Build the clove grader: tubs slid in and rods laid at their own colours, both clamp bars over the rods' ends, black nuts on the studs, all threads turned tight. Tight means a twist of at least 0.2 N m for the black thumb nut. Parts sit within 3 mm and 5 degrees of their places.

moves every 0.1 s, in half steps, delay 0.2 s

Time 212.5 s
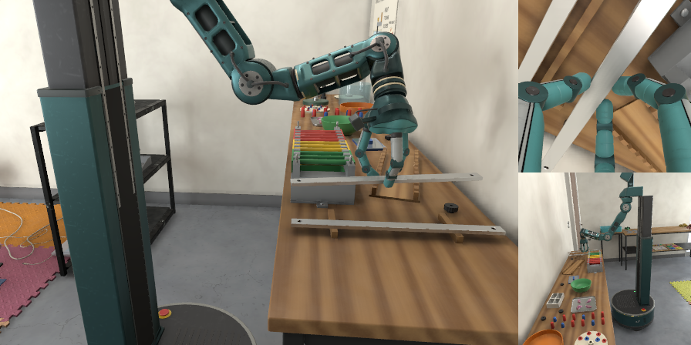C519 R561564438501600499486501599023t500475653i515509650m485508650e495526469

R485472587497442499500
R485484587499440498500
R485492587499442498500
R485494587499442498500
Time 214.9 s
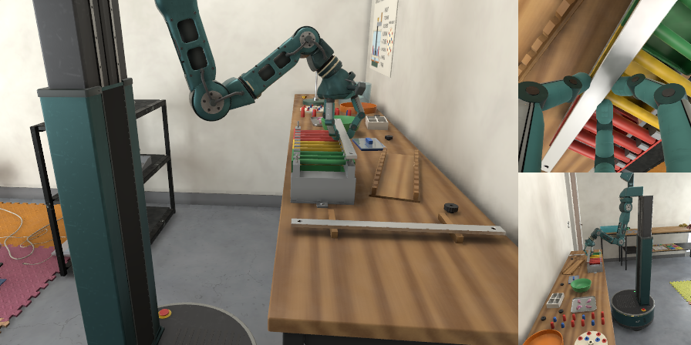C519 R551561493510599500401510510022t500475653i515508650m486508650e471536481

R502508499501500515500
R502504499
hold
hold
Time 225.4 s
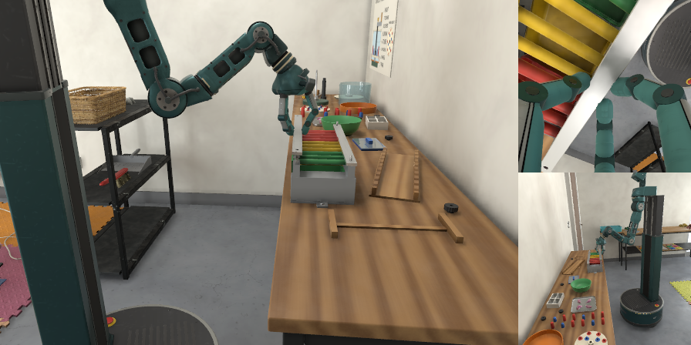C519 R522558497507600499401507511021t500475654i514508650m487508649e445535486

R500510500
R500510500500500502500
R500510500500500504500
R500510500502500506500
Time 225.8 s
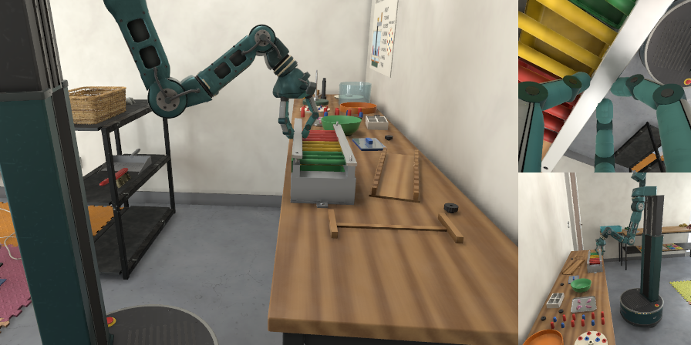C519 R522561496505600498401505510021t500475654i514508650m487508649e444535486

R502510500502500506500
R502510500500500506500
R500504500500500504500
hold
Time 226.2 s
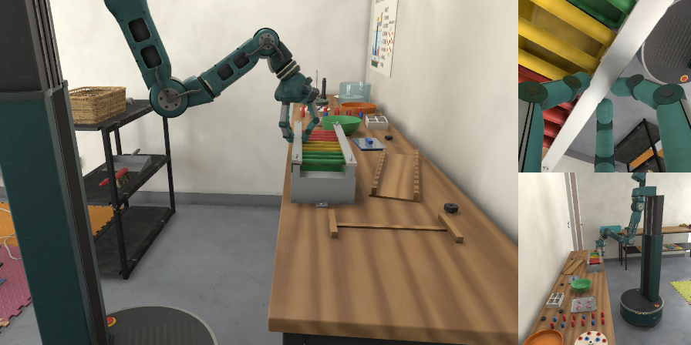C519 R522563496500600499401501510021t500475654i514508650m487508649e446534486

hold
hold
Rt500513494i493496496m506497497
Rt500508497i500500499m499500500
R500498500t500501499i507504502m493504503
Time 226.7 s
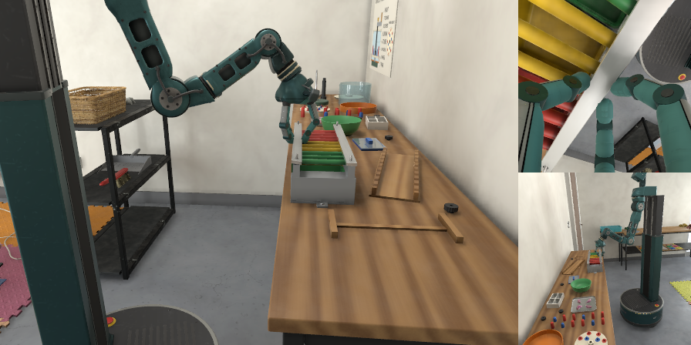C519 R522563496500600499401500510021t500475653i514508650m487508649e446534486

R500494500t500499499i509505503m491505503
R500480500i509505503m491505503
R500466500t500499499
R500460500i502501500m498501500
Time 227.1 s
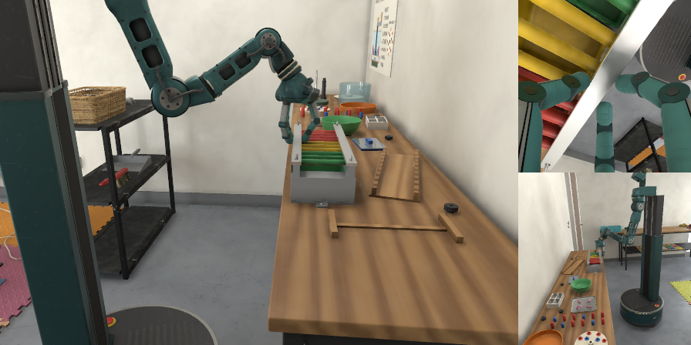C519 R522560496500600499401500511035t500474652i522513653m478513653e447534486

R500462500
R500476500
hold
hold
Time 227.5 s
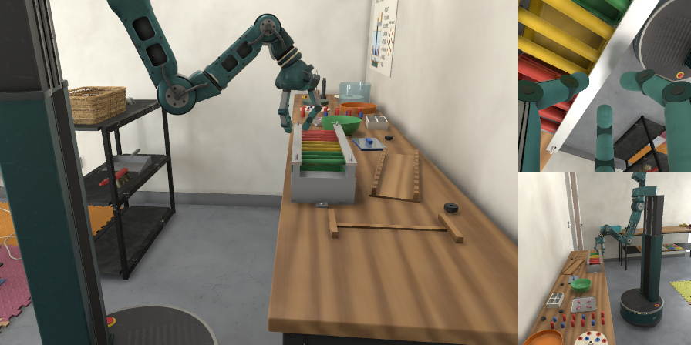C519 R522554496500600499401501510037t500473652i523513653m477513652e451533487

hold
B500500501
B500500505
B500500512
B500500519
R498500500 B500500526
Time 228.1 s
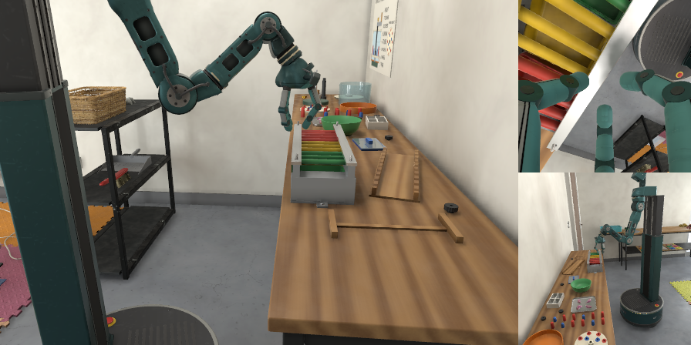C519 R522554498500600499400500509037t500473652i523513653m477513652e450533488

R498500502 B500500532
B500500537
B500500542
B500500548
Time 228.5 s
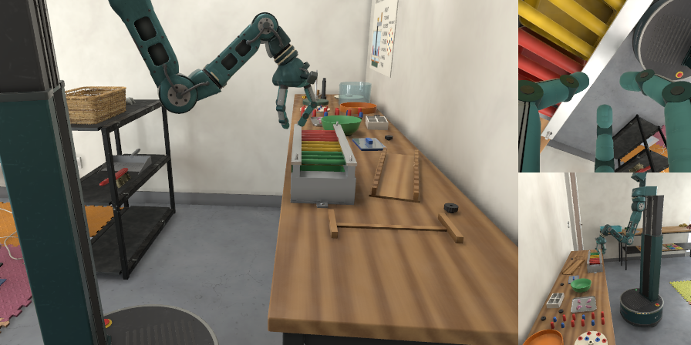C519 R519554509500600499400500500037t500473652i523513653m477513652e449533492

B500500554
B501500559
B501500563
B501500567
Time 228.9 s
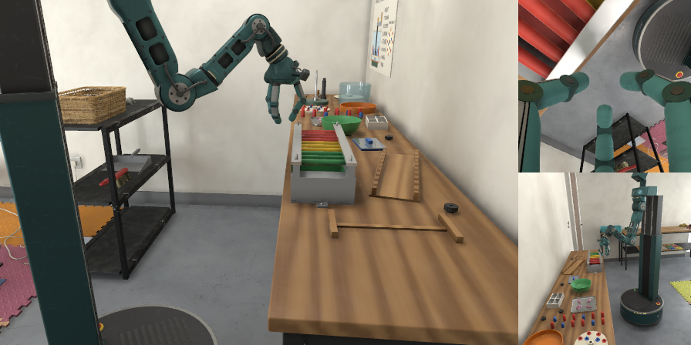C519 R512554527501600499401500484037t500473652i523513653m477513652e446533499

R499500502 B500500571
B501500574
B501500577
B501500580
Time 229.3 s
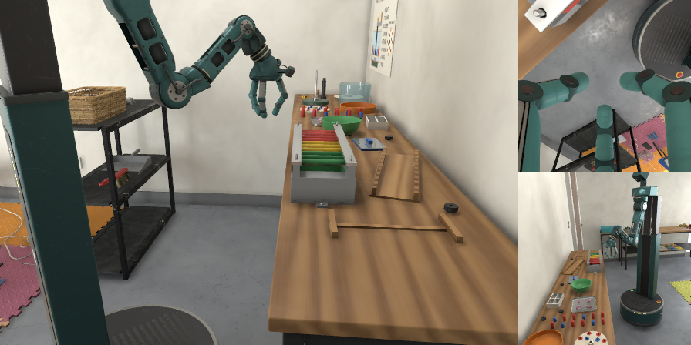C519 R499554549501600499407500464037t500473652i523513653m477513652e440533508

B500500582
B501500584
B501500585
B501500586
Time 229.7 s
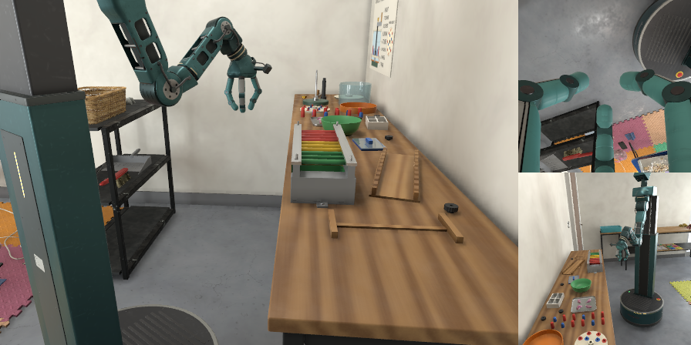C519 R478554570501600500418500442037t500473652i523513652m477513652e431533516

B501500586
B501500587
B500499586
B500499584
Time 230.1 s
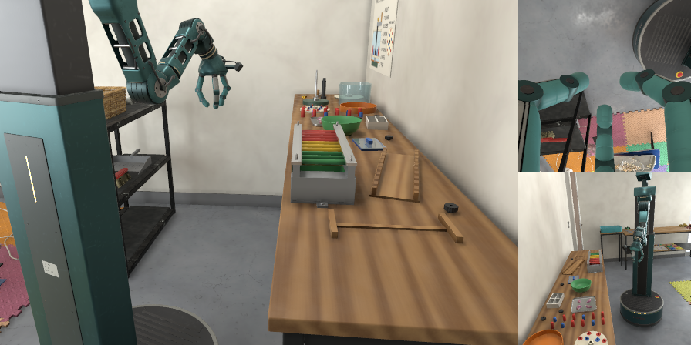C519 R451554587501600500436500423037t500473652i523513652m477513652e420533522

B501499581
B501499580
B501499578
B501499574
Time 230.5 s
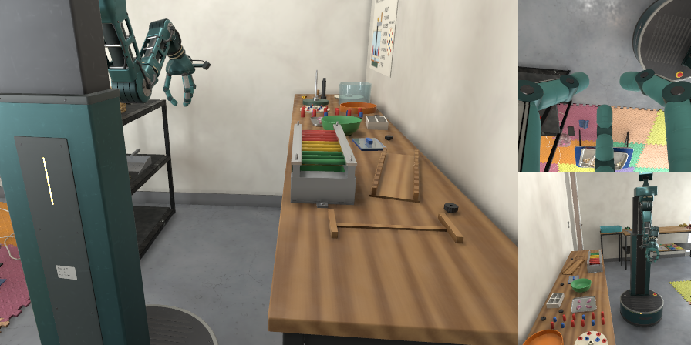C519 R422554595501600500457500410037t500473652i523513652m477513652e408533525

B501499571
B501499567
B501499562
B501499558
